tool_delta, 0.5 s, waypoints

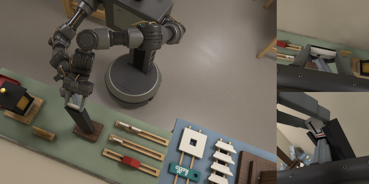R -205 869 311, 37 -3 -93, -88 31 -36, 0. L -209 814 296, -24 73 -64, -94 -1 35, 58. Base. Camera 1227, 7 91 41, 100 -7 0

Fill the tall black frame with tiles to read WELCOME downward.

R485506499496495497500 L502498487500500500510
